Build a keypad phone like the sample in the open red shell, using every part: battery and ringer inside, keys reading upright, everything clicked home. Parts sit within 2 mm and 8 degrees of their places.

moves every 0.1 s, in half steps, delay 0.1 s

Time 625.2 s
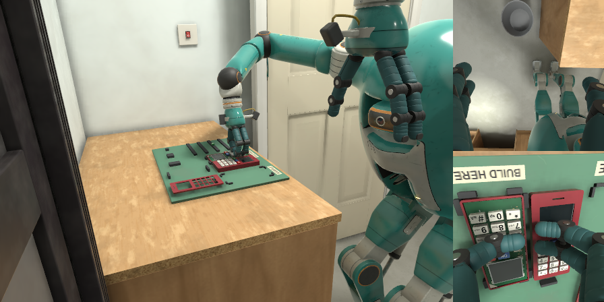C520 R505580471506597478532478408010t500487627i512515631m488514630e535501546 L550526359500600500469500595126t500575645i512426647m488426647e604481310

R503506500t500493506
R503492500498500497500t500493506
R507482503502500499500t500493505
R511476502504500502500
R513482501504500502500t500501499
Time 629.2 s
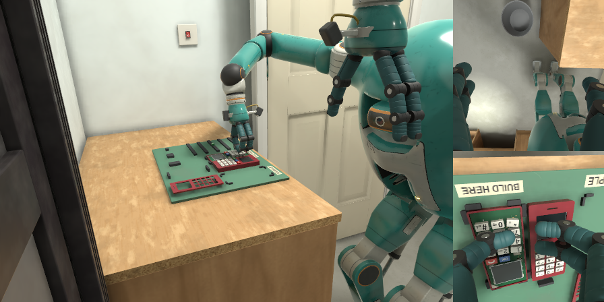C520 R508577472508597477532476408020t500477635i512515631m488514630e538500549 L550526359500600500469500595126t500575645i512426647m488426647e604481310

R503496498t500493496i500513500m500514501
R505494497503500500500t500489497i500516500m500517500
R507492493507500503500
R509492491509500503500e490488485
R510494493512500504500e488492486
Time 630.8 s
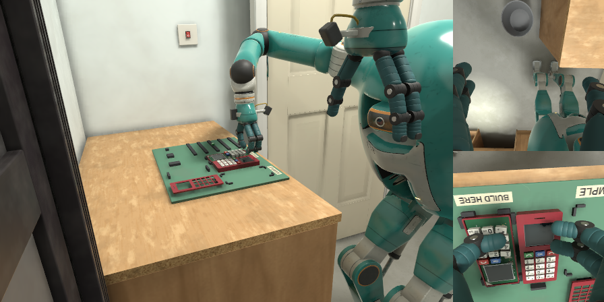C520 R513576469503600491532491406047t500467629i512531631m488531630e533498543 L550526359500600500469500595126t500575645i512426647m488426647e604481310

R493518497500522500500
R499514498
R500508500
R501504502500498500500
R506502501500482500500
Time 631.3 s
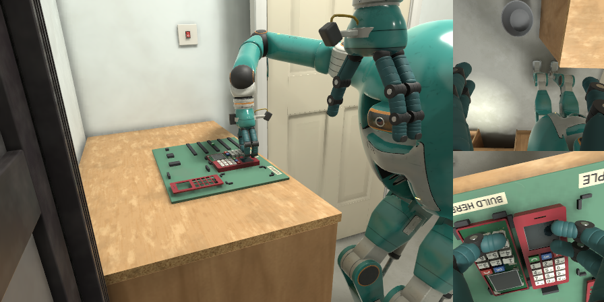C520 R512579469502600491518491402047t500467629i512531631m488531630e532500542 L550526359500600500469500595126t500575645i512426647m488426647e604481310

R509502503500464500500t500500501
R511502505500458500500
R511500505500458500500
R511502505499458498500
R511502505499460498500
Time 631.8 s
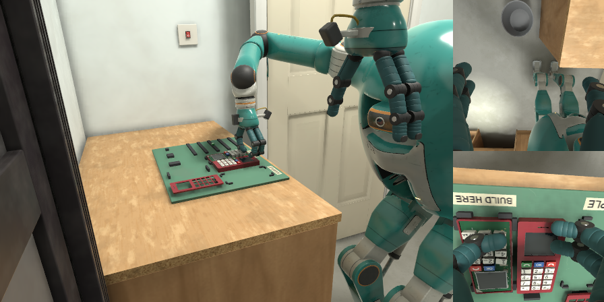C520 R514579470504600492546491412046t500468629i512531631m488531630e532500543 L550526359500600500469500595126t500575645i512426647m488426647e604481310

R508502504500476500500
R504500502500492500500
R500496500
R497490500500502500500
R495484496500518500500
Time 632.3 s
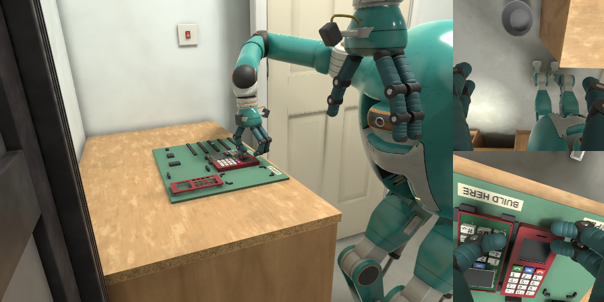C520 R515579470506600493562491422047t500467630i512531631m488531630e533500543 L550526359501600500469500595126t500575645i512426647m488426647e604481310

R492482496500534500500e504486502
R493488497500526500500
hold
R499500498
hold
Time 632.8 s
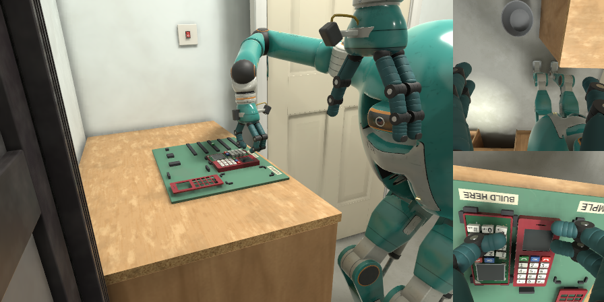C520 R514576470505600492548491413047t500467630i512531631m488531630e533498543 L550526359500600500469500595126t500575645i512426647m488426647e604481310

R500500500498502501500
R496504498498518501500
R491510497500534500500
R489512495500540500500
R491512497500538500500
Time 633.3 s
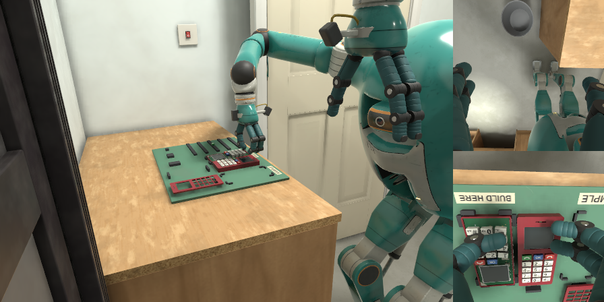C520 R513577469503600491536491407047t500467630i512531631m488531630e533499543 L550526359501600500469500595126t500575645i512426647m488426647e604481310

R493512497500524500500
R499510498
R500506500
R501504502500496500500
R506502501500482500500
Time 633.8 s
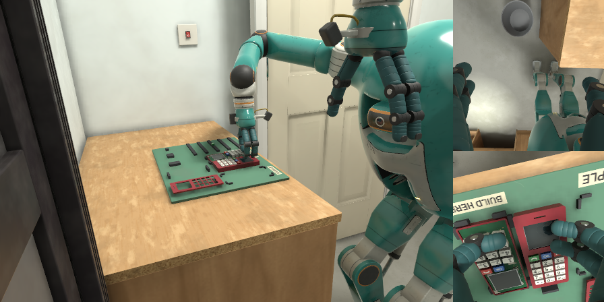C520 R512579468501600491518491402047t500467630i512531631m488531630e532500542 L550526359501600500469500595126t500575645i512426647m488426647e604481310

R509502503500468500500
R511502505500460500500
R511502505499462498500
R507502503499476498500
hold
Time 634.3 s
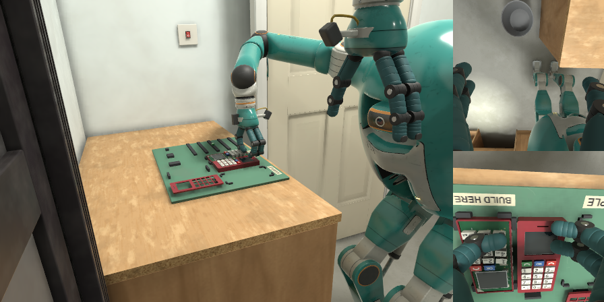C520 R514579469504600492544491411046t500468629i512531631m488531630e533500543 L550526359501600500469500595126t500575645i512426647m488426647e604481310

R502496499
R500490500500502500500
R497484500500510500500
R496480498500516500500
hold
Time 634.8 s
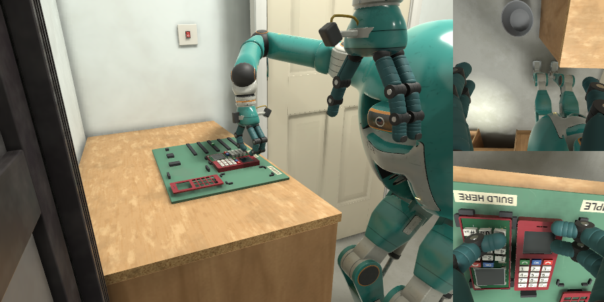C520 R514578469504600492546491411047t500467630i512531631m488531630e533499543 L550526359501600500469500595126t500575645i512426647m488426647e604481310

R499496498500504500500
hold
hold
R494510499500520500500e499496498
R489518498500538500500e495498493
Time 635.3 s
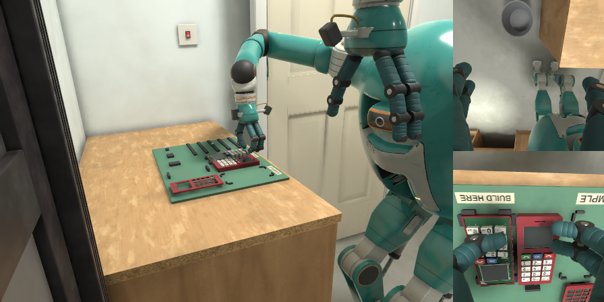C520 R513576469504600491539491409047t500467630i512531631m488531630e533499543 L550526359501600500469500595126t500575645i512426647m488426647e604481310

R492518499500528500500
R497514500
R500508500500502500500
R502502499500498500500
R503502500500488500500
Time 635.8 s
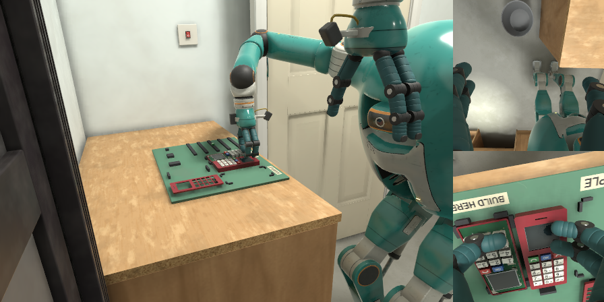C520 R512579469502600491521491403046t500468629i512531631m488531630e532499542 L550526359500600500469500595126t500575645i512426647m488426647e604481310

R507502503500476500500
R509502503500470500500
R508502501499472498500
R504502502499484498500
R501502502500494500500
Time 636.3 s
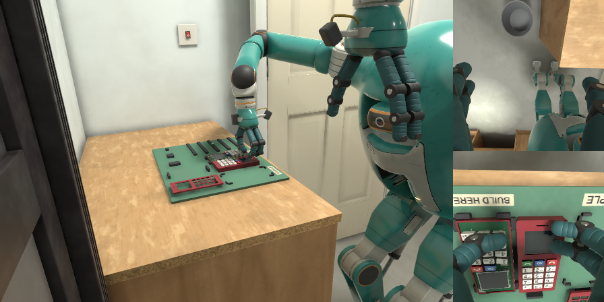C520 R513579469504600491540491409046t500468629i512531631m488531630e532500542 L550526359501600500469500595126t500575645i512426647m488426647e604481310

R501496502
R500488500
R499484498500506500500
R496482498500512500500
R497488500
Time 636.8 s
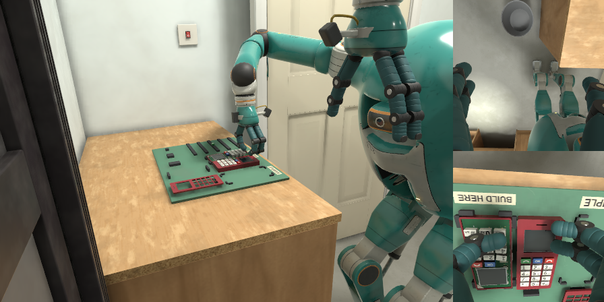C520 R514577469504600492541491409047t500467630i512531631m488531630e533499543 L550526359501600500469500595126t500575645i512426647m488426647e604481310

R500496500500504500500
R500500500
hold
R499502498500502500500
R496510498500514500500
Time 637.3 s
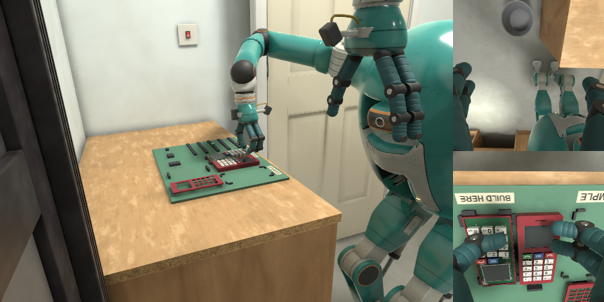C520 R513576469503600491537491408047t500467630i512531631m488531630e533498543 L550526359501600500469500595126t500575645i512426647m488426647e604481310

R493518497500526500500
R494518499500520500500
R497512500
R500506500
R500504500500498500500
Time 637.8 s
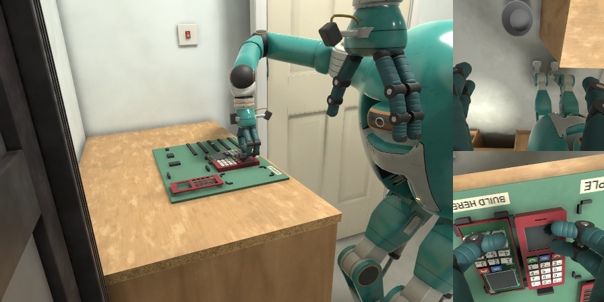C520 R512579469502600491524491403047t500467630i512531631m488531630e532500542 L550526359501600500469500595126t500575645i512426647m488426647e604481310

R503502500500490500500
R506502501500480500500
R507502503499476498500
R507502503499478498500
R504502502500486500500
